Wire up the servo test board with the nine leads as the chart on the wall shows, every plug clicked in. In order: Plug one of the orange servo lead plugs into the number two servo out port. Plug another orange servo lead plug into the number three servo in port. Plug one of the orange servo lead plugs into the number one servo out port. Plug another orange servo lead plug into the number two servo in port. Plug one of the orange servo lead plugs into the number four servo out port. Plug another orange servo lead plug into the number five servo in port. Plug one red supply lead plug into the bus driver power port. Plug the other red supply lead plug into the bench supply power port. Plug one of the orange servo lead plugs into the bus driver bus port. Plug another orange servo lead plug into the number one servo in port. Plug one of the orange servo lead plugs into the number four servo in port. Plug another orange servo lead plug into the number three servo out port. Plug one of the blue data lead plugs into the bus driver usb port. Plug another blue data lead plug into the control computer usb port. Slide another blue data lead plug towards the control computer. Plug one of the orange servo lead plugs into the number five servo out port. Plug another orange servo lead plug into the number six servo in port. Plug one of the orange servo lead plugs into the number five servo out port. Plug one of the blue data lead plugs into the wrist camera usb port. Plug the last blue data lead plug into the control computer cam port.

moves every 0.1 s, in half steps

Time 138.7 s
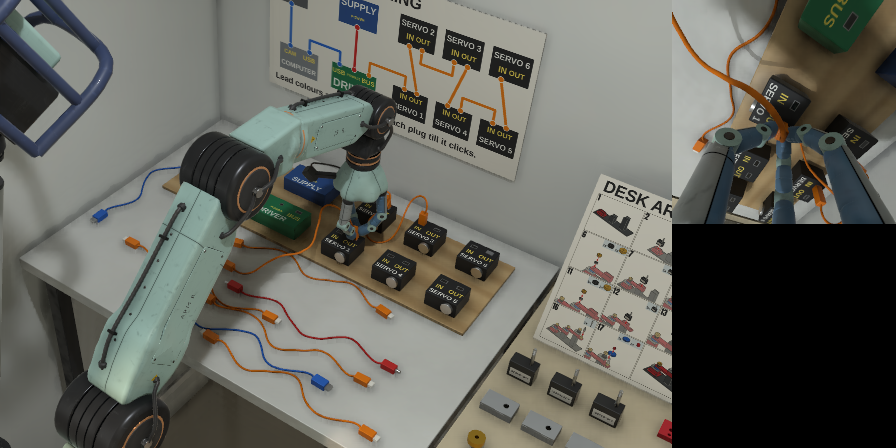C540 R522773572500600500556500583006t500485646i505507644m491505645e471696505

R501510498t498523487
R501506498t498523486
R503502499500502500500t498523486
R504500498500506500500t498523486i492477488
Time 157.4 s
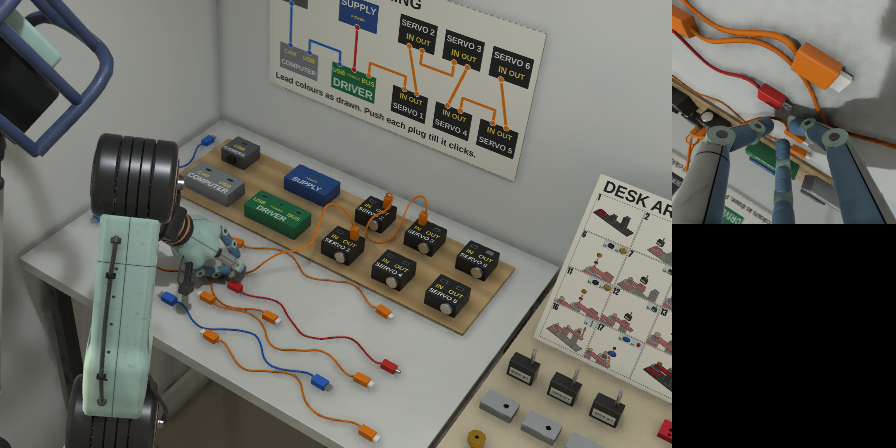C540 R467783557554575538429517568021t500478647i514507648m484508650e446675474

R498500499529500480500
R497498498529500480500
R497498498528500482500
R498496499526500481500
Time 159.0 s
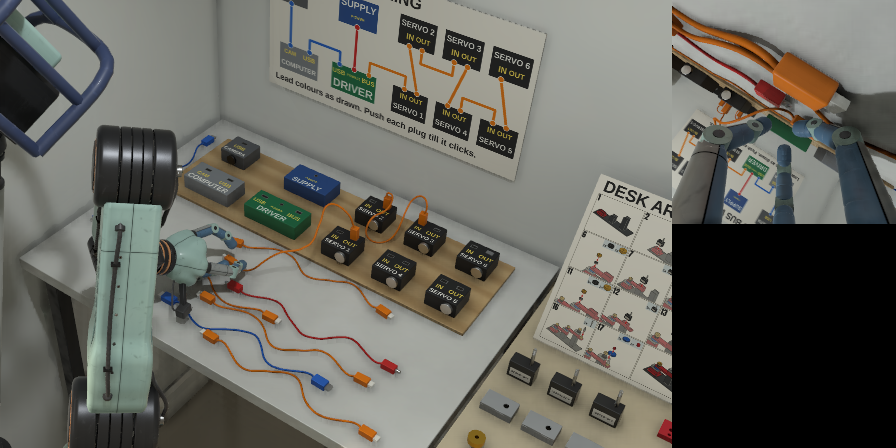C540 R466780557567549556432510572031t500475647i517511644m479513647e444676482

Ri511505504
R500502500i512505504
R499500502i512506504
R499498502i512505503
R498490499i512505503
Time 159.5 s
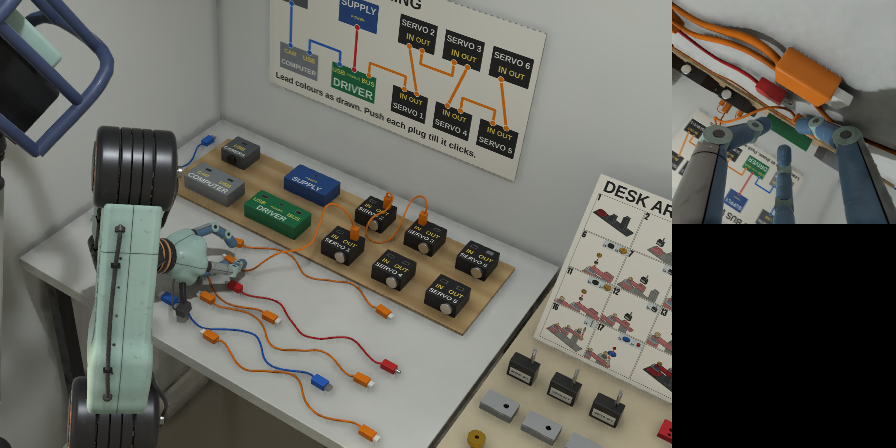C540 R466780557567549556432510572033t500475647i521512647m479513647e444676481

R498480499
R500470500i507503501
R502466501i497499499
R500478500i493497498
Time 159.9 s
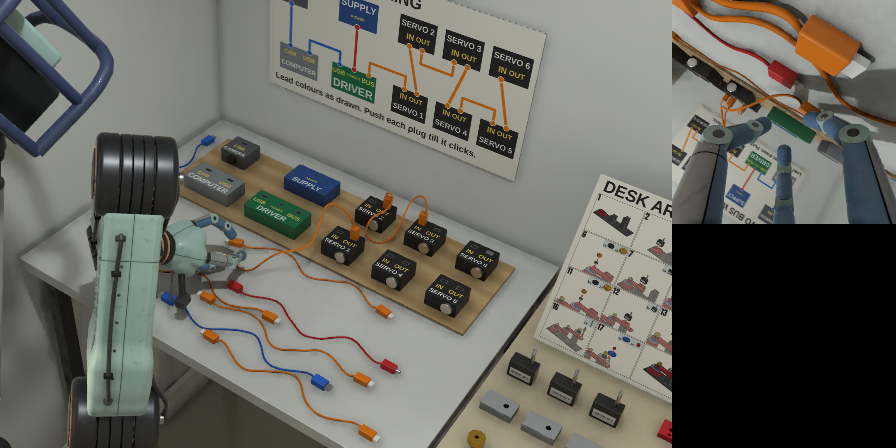C540 R466774557567549556432510572040t500475647i530516648m479513647e445675475

Ri492496498
hold
hold
R499496506492502505500t500503500i496498500m502498500
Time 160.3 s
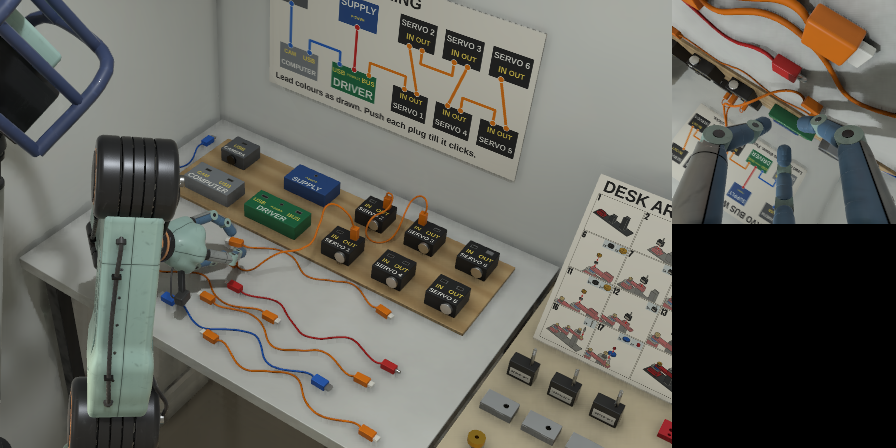C540 R466773557567549556432510572035t500475647i522513647m479513647e446674474

R496494514487502511500t500507498i492496497m508495497
R497496512483504513500t500502500i497499500m502499500
R500498507479504515500t500508497i491495496m510494496
R500500504477504519500t500498500i502501501m498501501
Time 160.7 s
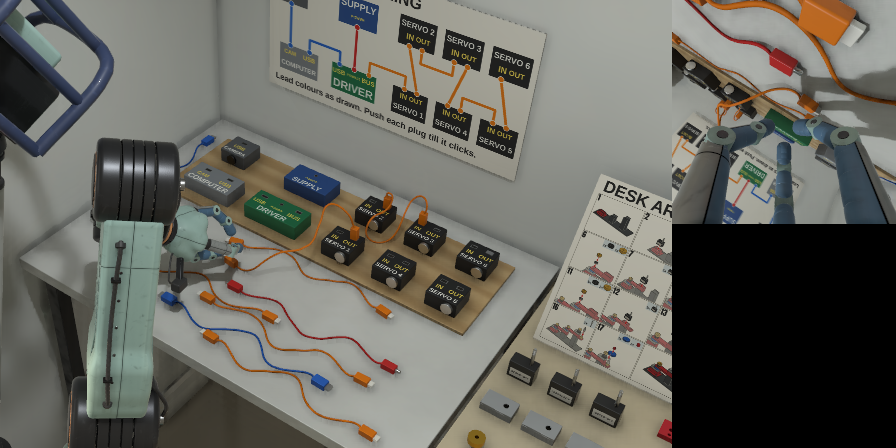C540 R466773559563561547433513573023t500480646i517510645m484510645e446674471

R500500504477504519500t500498501
R500498507477504519500
R502498508477504519500i502501501
R501500505477504519500
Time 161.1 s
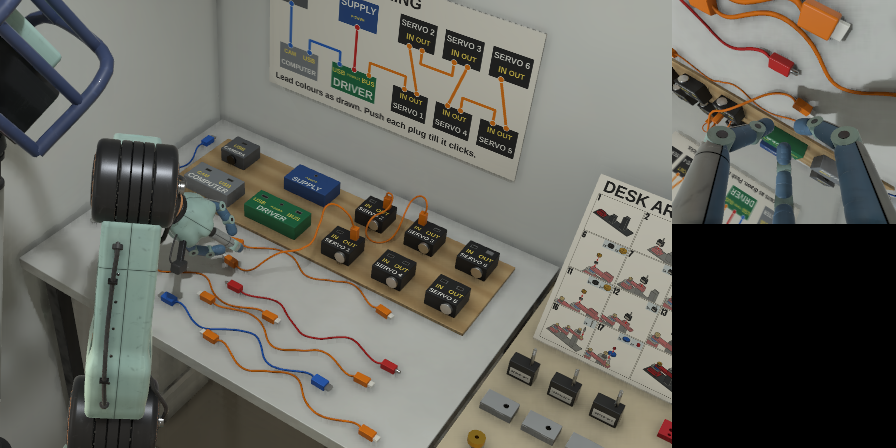C540 R465773560555577534433516572027t500478647i519511646m482510646e446674471

R501500505475504518500
R501500505477502519500
R501500505478502517500
R501500505478502517500
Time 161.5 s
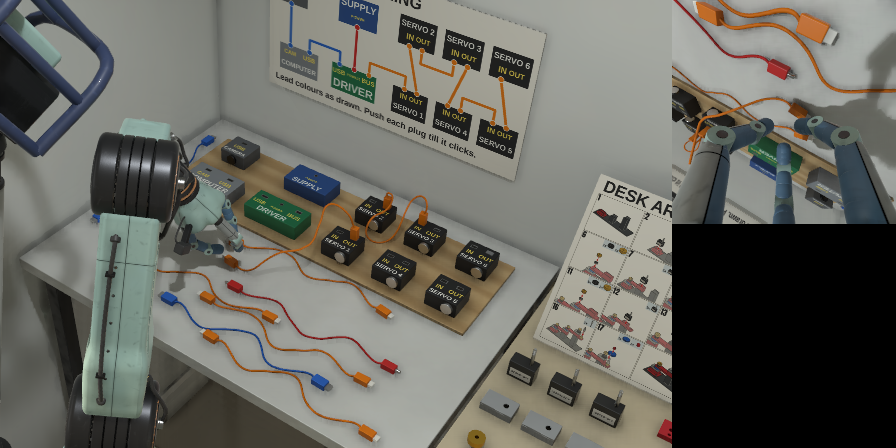C540 R465773561544588518432519571028t500478647i519511646m481511646e446675475

R501502505477502519500
R501500505479502520500
R501500505479502520500
R503500507477500519500
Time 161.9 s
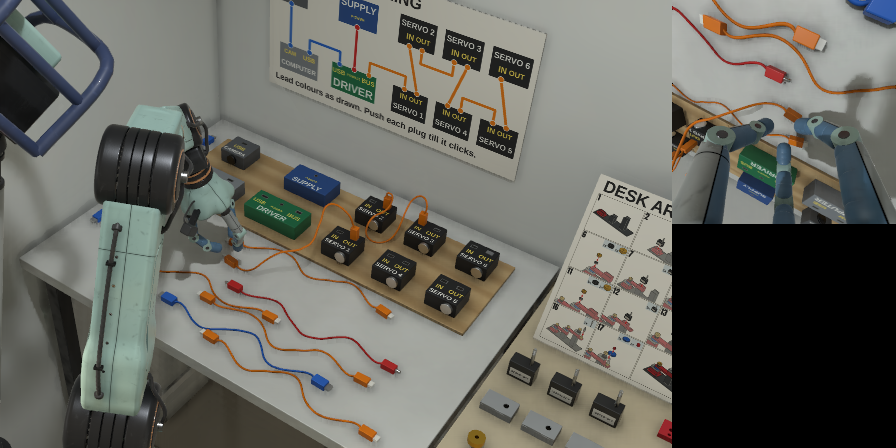C540 R465773562531595503430521568028t500478647i519511646m481511646e446677482

R503502507477500519500
R501502505479500520500
R500504507480500518500
R500508512485500512500
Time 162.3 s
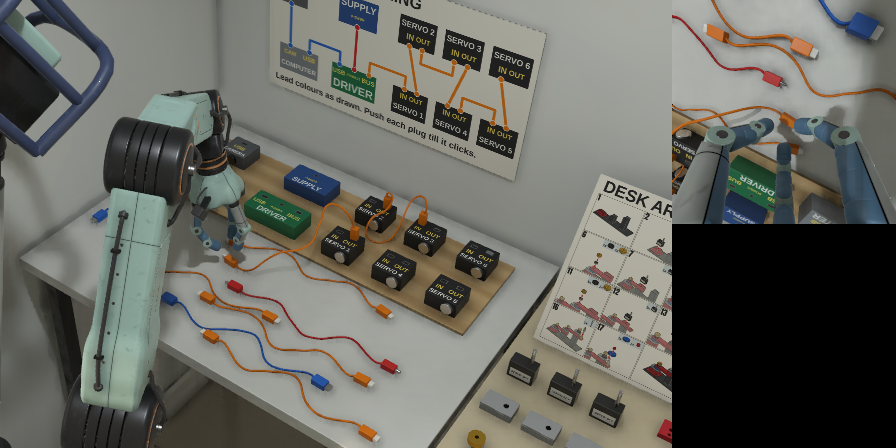C540 R465774563517598487427521564028t500478647i519511646m481511646e447680491

R501512514491500506500
R501508510
hold
hold
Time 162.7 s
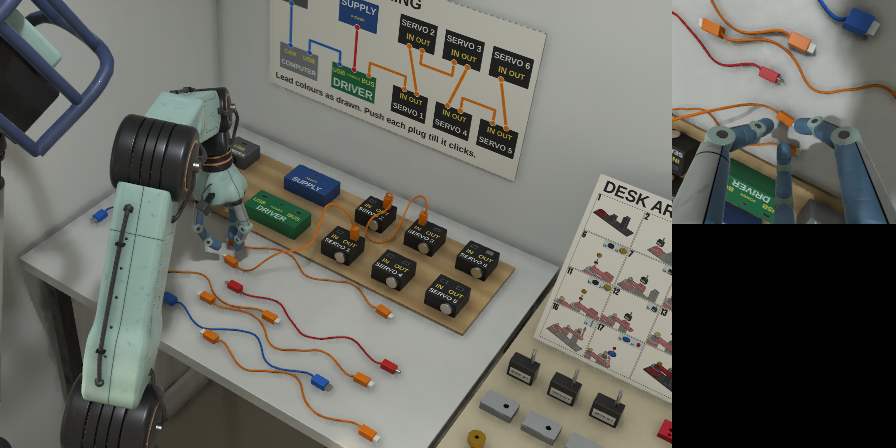C540 R465775565514598483426521564028t500478647i519511646m481511646e448682496

R507512493
R513526487500502500500
R515532483
R514530485500502500500
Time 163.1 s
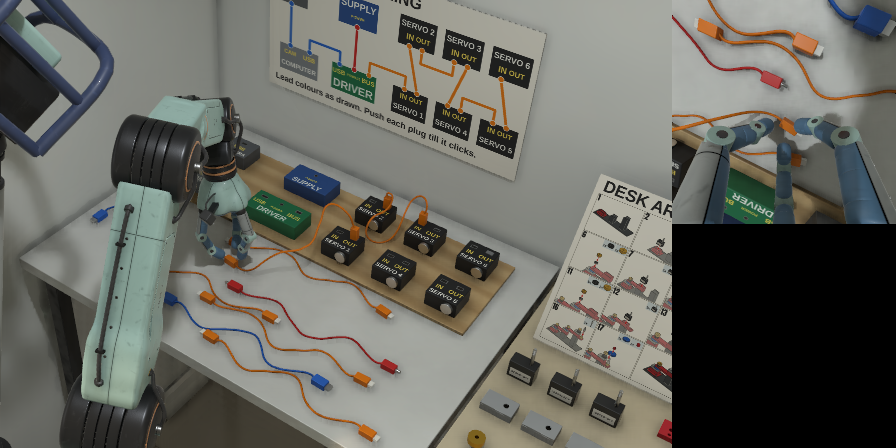C540 R467780562514598483426521564028t500478647i519511646m481511646e449682495

R510524492
R504522498
R500516500
R499508502
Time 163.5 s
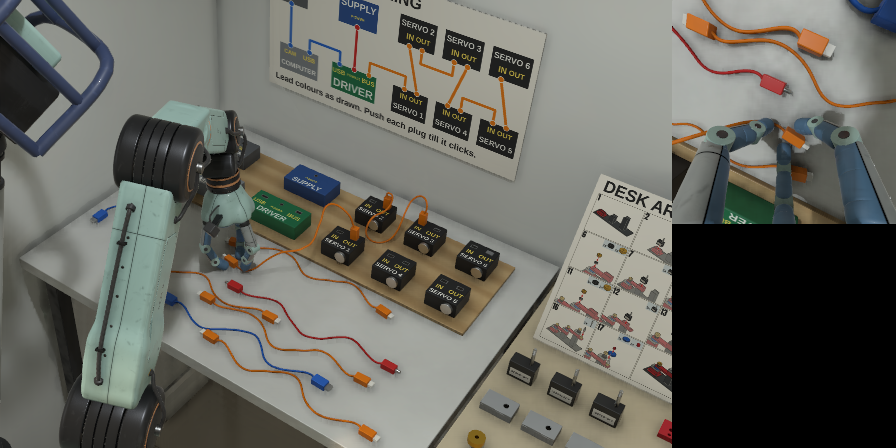C540 R468784561514598483427521565027t500478647i519511646m482510646e449683496

Rm499501501
R500504500
R499504497500500500500
Rm498503502
hold
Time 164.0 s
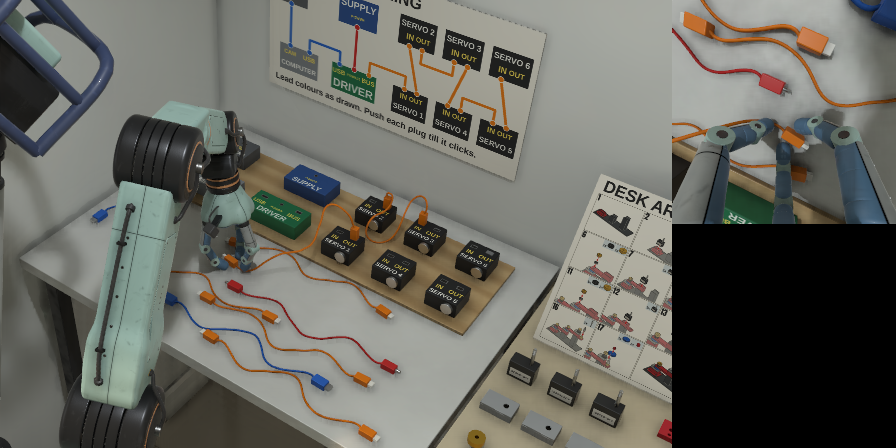C540 R468785561514598484427521565027t500478647i519511646m482510646e449683496

Ri492496501m500501501
Rm508496501
Ri492496501
Ri491495500
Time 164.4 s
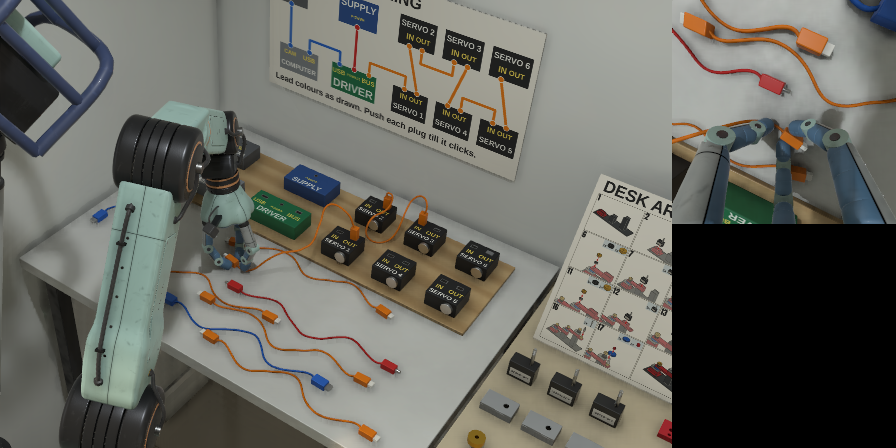C540 R468784561514598484427521565018t500478647i512507647m487507647e449683496

Ri490495498m504499500
Ri490496497m504499500
Rm505499499
Ri492499497
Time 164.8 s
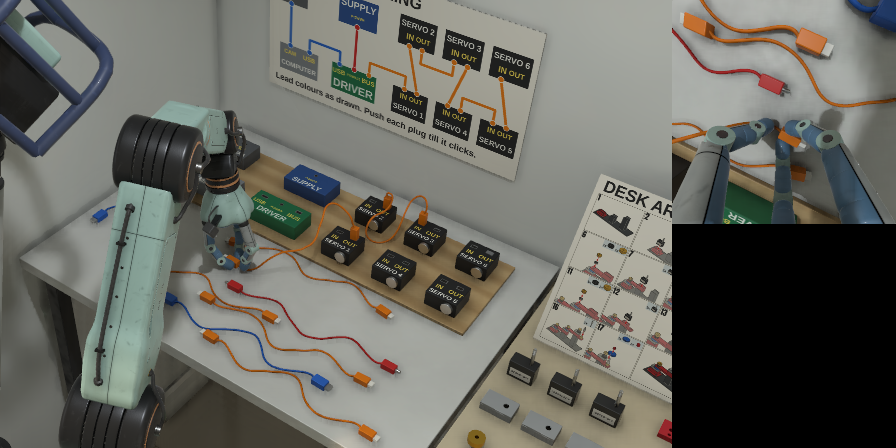C540 R468784561514598484427521565016t500478647i511504648m487506648e449683496

Ri492500497
hold
hold
R505504499498488499500i492501498
R507504500498474499500m504499499
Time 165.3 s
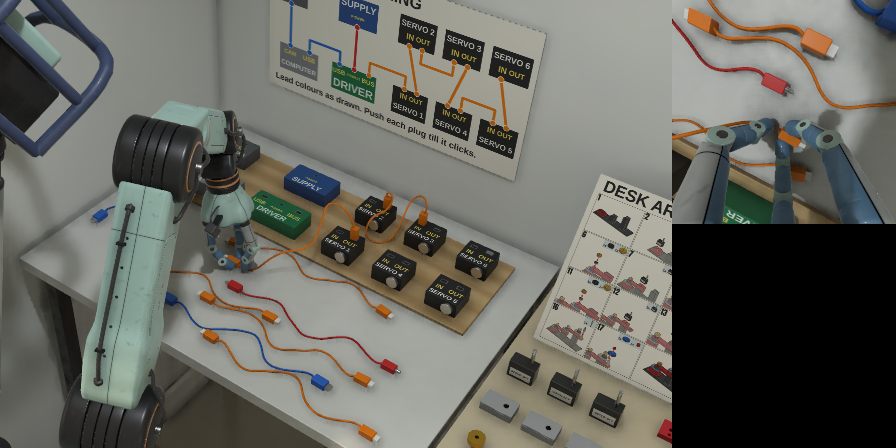C540 R469784561515598484423521560016t500478647i511504649m487505648e449683496

R507504500500468500500
R505504499500468500500
R505504499500470500500m505499499
R505506499497470501500
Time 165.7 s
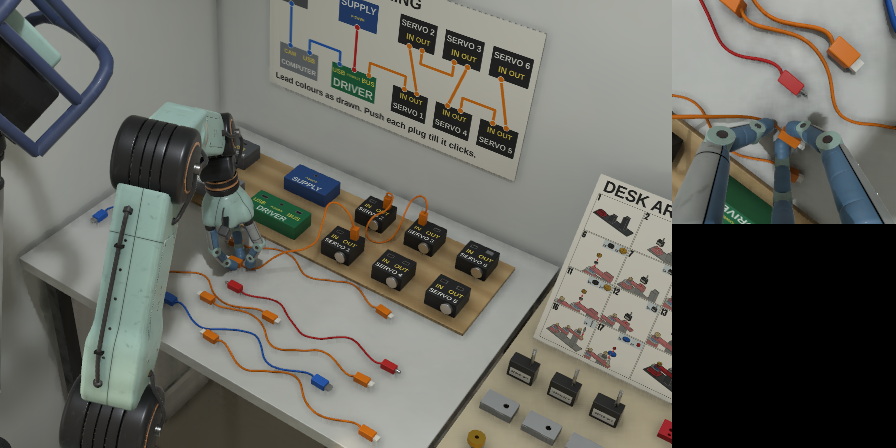C540 R470784561518598488411521541016t500478647i510505649m486505648e449682494

R507506500492468502500m506499498
R507506500486468503500
R506506501481468505500
R506506501478468505500
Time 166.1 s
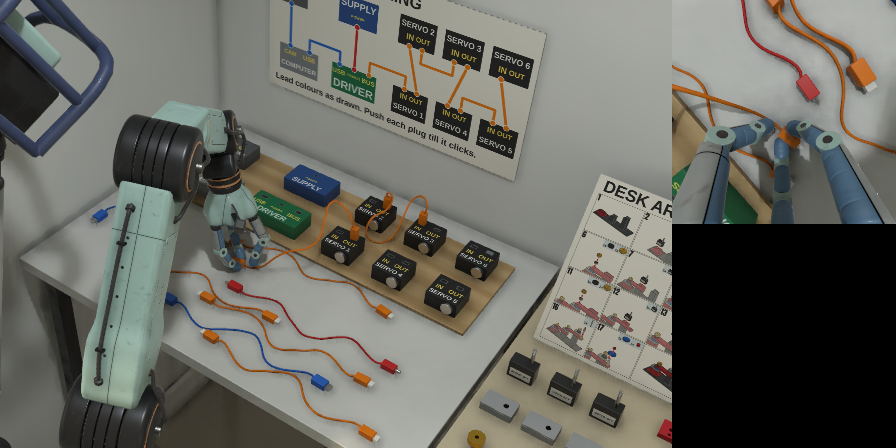C540 R471784561518597482404521517016t500478647i511506649m487504647e449683496

R505504503477470503500i492499497m504500499
R503504502476468502500i492498497m504501500
R503504502476468502500m503501500
R503502502477468500500m503502500
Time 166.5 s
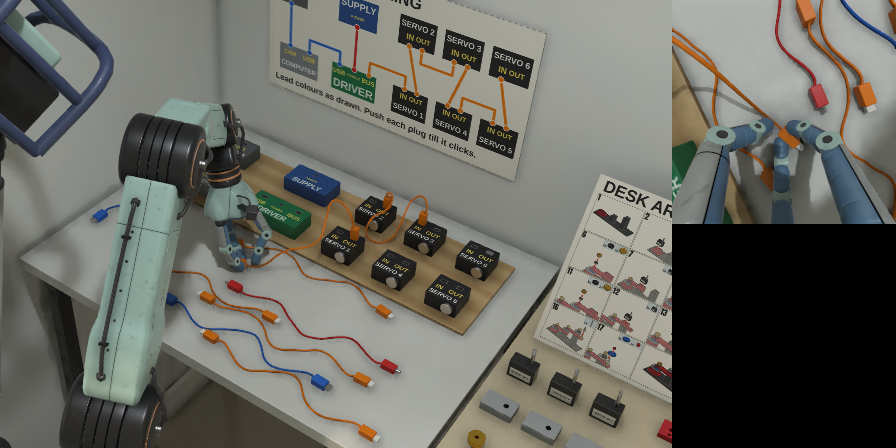C540 R472784562522593471402520491016t500478647i511505649m487503647e449687503

R503502502476468497500i491498497
R502504501477468495500i491497497
R499502502477470495500
R500502500477470495500i491497497
